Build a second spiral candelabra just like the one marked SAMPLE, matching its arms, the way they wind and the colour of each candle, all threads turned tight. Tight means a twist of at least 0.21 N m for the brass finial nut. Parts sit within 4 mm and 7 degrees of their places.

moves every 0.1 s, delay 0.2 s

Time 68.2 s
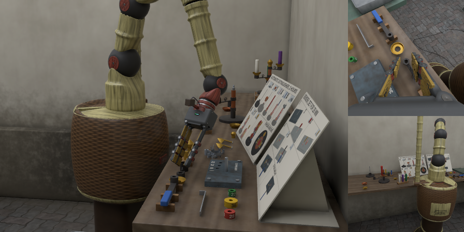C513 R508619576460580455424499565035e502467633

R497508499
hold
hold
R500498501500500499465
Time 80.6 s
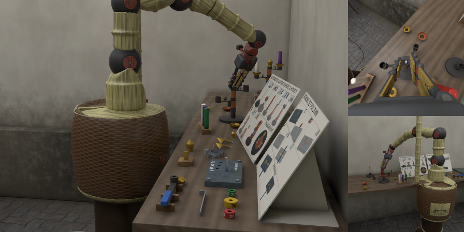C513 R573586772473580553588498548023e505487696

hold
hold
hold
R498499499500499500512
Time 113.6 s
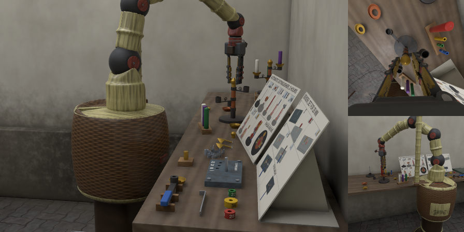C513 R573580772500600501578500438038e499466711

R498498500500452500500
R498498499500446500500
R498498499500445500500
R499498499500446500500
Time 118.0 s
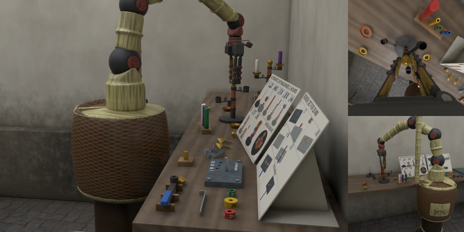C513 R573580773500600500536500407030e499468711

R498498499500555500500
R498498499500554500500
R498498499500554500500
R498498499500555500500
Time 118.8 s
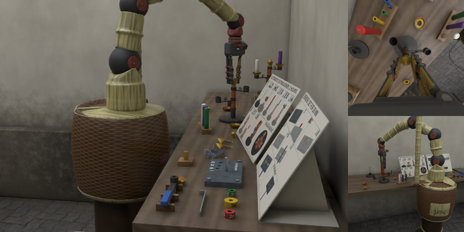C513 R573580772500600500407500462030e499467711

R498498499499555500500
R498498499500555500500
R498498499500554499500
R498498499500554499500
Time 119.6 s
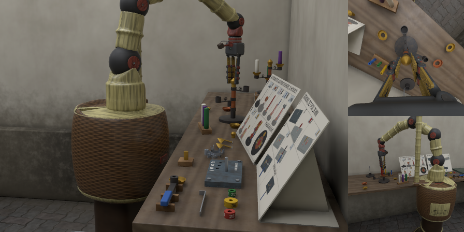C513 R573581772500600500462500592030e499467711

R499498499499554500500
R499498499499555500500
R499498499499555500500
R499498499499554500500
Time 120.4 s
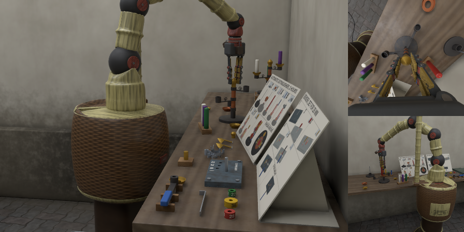C513 R573581772500600501592500539030e499467711

R499498499499554500500
R499498499499554500500
R499498499500543500500
R499498499500522500500
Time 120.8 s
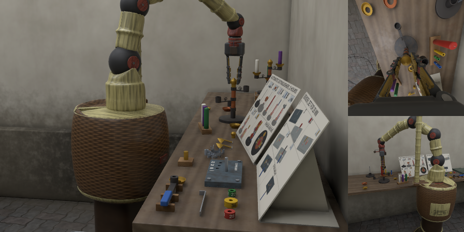C513 R573581773500600500593500463030e499467711

hold
hold
R499498499500500500510
R499498499500500500508
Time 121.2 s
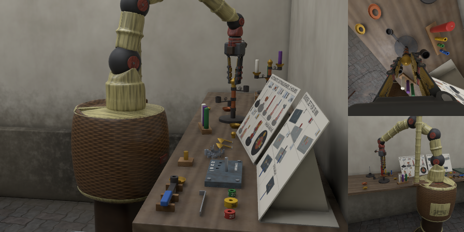C513 R573581773500600500578500438030e499467711

hold
hold
hold
hold
R498498500500496500500
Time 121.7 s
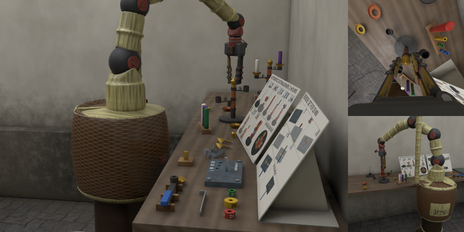C513 R573581772500600500578500437037e499467711

R498498500500477500500
R498498500500456500500
R498498499500445500500
R498498499500443500500
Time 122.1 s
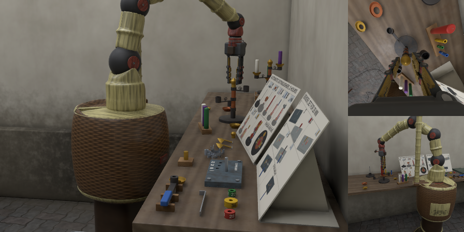C513 R573581772500600500585500448038e499467711

R498498499500442500500
R499498500500442500500
R499498499500443500500
R499498499500443500500
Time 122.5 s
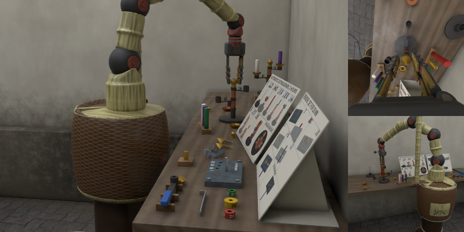C513 R573581772500600500597500525038e499467711

R498498499500443500500
R498498500500443500500
R498498499500443501500
R499499499500442501500
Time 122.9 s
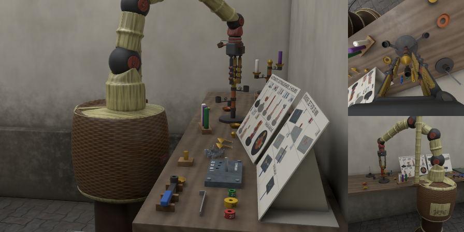C513 R573581772501600500547500588038e499466711

R499499499500442500500
R498498500500443500500
R498497500500443500500
R498498499500443500500
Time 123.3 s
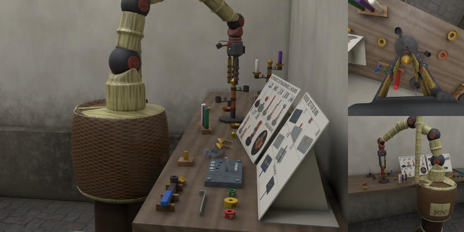C513 R573581772500600500467500594038e499466712

R499499499500443500500
R499498499500443500500
R499498499500442500500
R498498499500446500500
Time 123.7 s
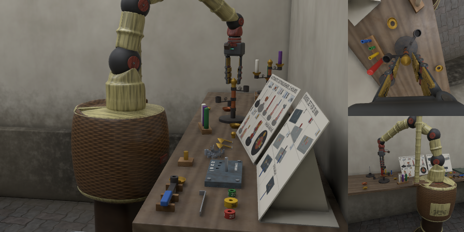C513 R573581772501600500409501540038e499466712

R498498500500466500500
R499498500500487500500
R499498500
R499498499500500500481
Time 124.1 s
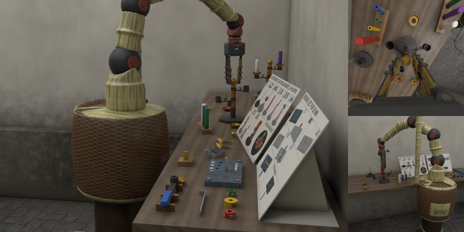C513 R573581772501600500404501472038e499466711

hold
hold
R498498500
hold
hold
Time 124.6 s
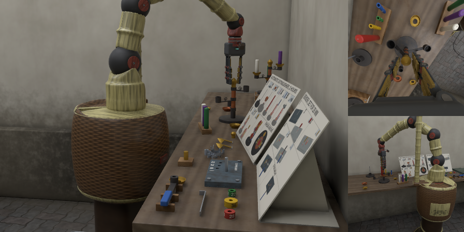C513 R573581772500600500405500470038e499466712

hold
hold
R498498499500504500500
R498498499500522500500
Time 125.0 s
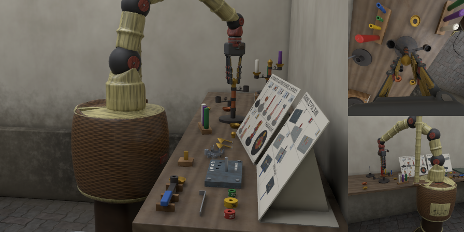C513 R573581772501600500405500470030e499466712

R498498499500543500500
R498498499500554500500
R498498500500556500500
R498498500500556499500
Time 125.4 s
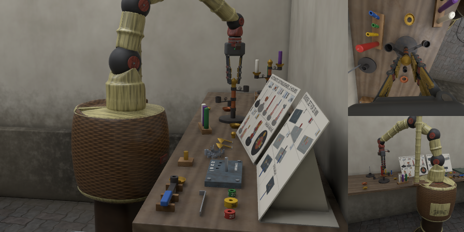C513 R573581772500600500400500500030e499466712

R499498500500556499500
R499498500500556499500
R499498499500557499500
R499498499500557499500
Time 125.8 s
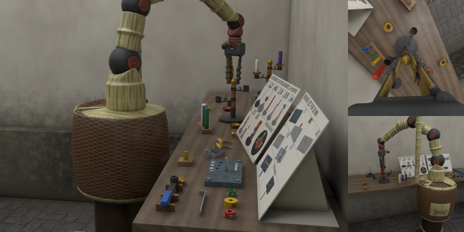C513 R573581772500600500430500572030e500466712

R499498499499556499500
R499498499499556499500
R499498499499556499500
R499498499499556500500
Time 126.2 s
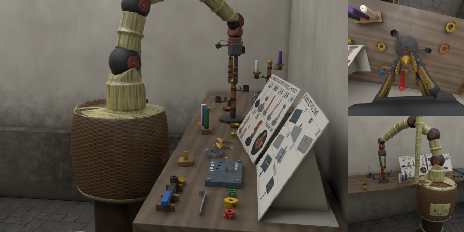C513 R573581772500600501504499600030e500466711

R499498499499556500500
R499498499499557500500
R499498499499557500500
R499498499499557500500
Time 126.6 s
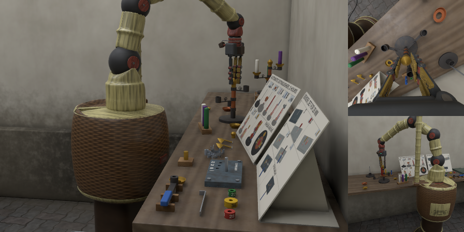C513 R573581773500600501575499566030e500466711

R499498499499553500500
R498498499500535500500
hold
R498498499500504500500
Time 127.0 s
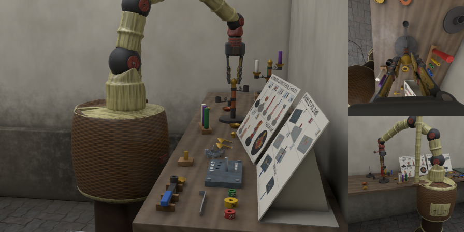C513 R573581772500600500600500494030e500466712

hold
hold
hold
hold
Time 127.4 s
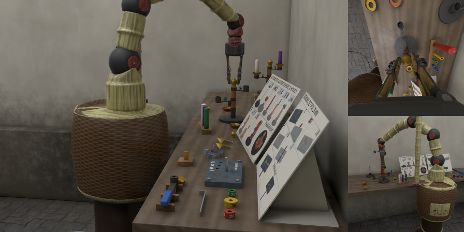C513 R573581773500600500598500482030e500466712

R498498499500501500513
hold
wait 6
R499498499
hold
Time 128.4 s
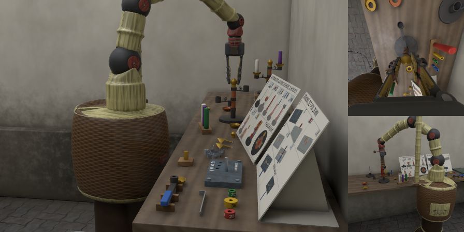C513 R573581772500600500598500482033e500465712

hold
hold
hold
hold
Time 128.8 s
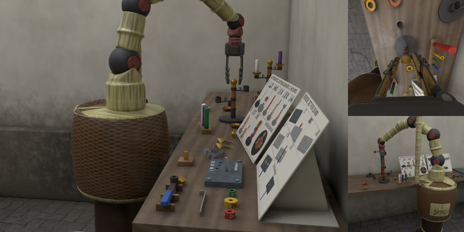C513 R573581772500600500598500482043e500466712

hold
R498498499
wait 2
R498498500
hold
R498492500
R499482499
R499470499
R498461497
R497461492502502499500
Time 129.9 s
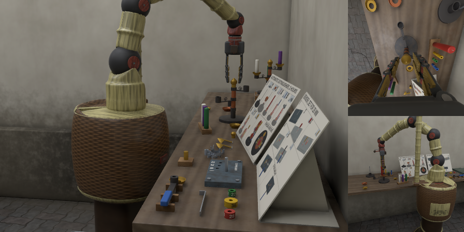C513 R573578772500600500598500482043e499465711

R496472484505505499500
R493485473508507499522
R492493463511508498500
R491497459511508497500
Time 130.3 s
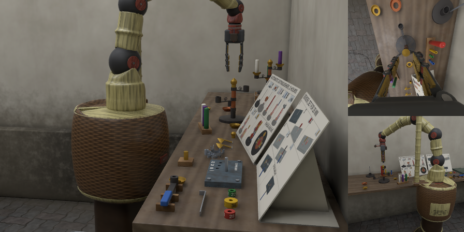C513 R572564769501600504598499478043e494459705

R492497462510508496500
R493504470508507497500
R495515477507507497500
R495528480508508497500
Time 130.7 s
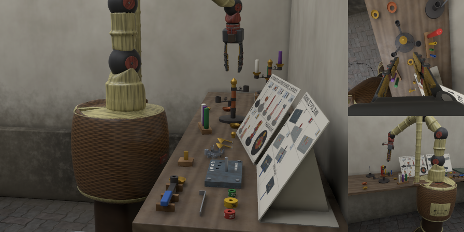C513 R570563756506598517595500469046e483452691

R495538480511509495500
R494544478513511494500
R494546476513512493500
R494545477512511492500
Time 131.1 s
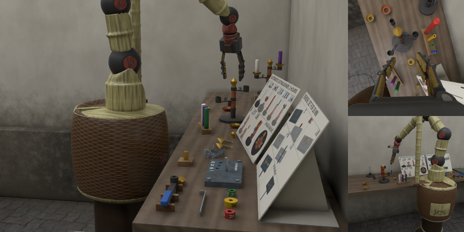C513 R568574745514594530590500457065e479453685

R495543479511510492500
R496541481510510492500
R496540482509510492500
R497538484508510492500
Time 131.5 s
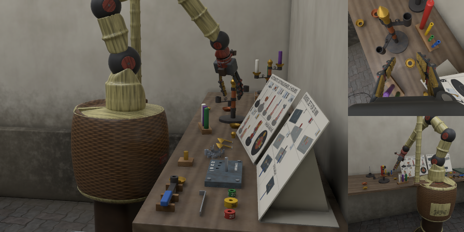C513 R567593736528586543583501444065e476461680

R499530492506507494500
R501519499504504496500e498525499
R502508502e505508502
hold
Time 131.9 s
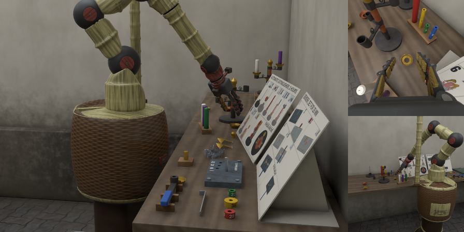C513 R566609730542577548575501434065e468480677

R499498500500500499500
hold
hold
R503506504e510504504
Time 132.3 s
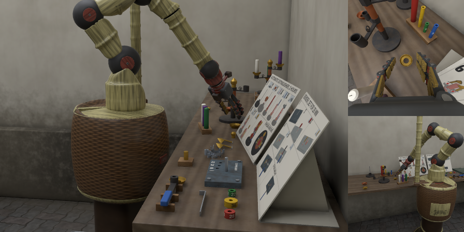C513 R567612730544576549574500433065e469482677

R506515507
R507521508e521512508
R505519507e521510508
R503518505e519509507
